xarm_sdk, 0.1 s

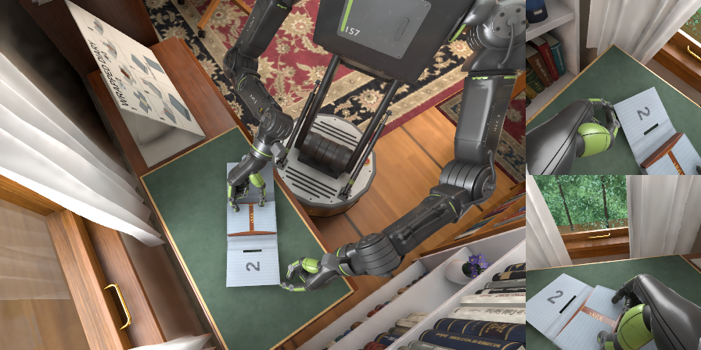R 522 -74 46, 50 43 -75, 66 -75 1, 32, tips 16 14 124, 15 78 126, 6 44 74, -10 40 66, -21 39 60. L 590 88 46, -17 -78 -61, -84 -21 50, 0, tips 33 -78 94, 28 -110 121, 6 -40 64, -10 -38 59, -22 -38 55. Base. Camera 705 87 798, -34 -21 -92, -49 87 -2
right.set_servo_cartesian([522.0, -73.6, 45.9, 179.5, -41.7, 41.4])
right.set_gripper_position(279)
right.move_thumb(15.7, 14.5, 124.3)
right.move_index(14.9, 78.4, 125.9)
right.move_middle(6.3, 43.6, 74.4)
right.move_ring(-9.6, 40.1, 66.1)
right.move_little(-21.3, 39.0, 59.5)
left.set_servo_cartesian([590.0, 88.3, 46.2, 140.2, -38.0, -48.6])
left.set_gripper_position(0)
left.move_thumb(32.9, -77.7, 94.1)
left.move_index(28.2, -110.4, 121.0)
left.move_middle(5.6, -39.8, 63.9)
left.move_ring(-9.7, -37.7, 59.0)
left.move_little(-22.1, -37.9, 54.8)
base.move(0.0, 0.0, 0.0)

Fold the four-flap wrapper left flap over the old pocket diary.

right.set_servo_cartesian([522.1, -73.4, 39.9, 180.2, -41.1, 41.1])
right.set_gripper_position(286)
right.move_thumb(11.0, 14.3, 124.1)
right.move_index(14.7, 81.1, 125.6)
right.move_middle(6.3, 43.7, 74.6)
right.move_ring(-9.7, 40.3, 65.9)
right.move_little(-21.0, 39.2, 59.2)
left.set_servo_cartesian([587.5, 79.6, 51.3, 143.6, -39.3, -52.5])
left.move_thumb(33.1, -78.5, 94.3)
left.move_index(27.8, -110.7, 121.0)
left.move_middle(5.6, -39.8, 63.8)
left.move_ring(-9.7, -37.5, 59.3)
left.move_little(-22.0, -37.9, 54.8)
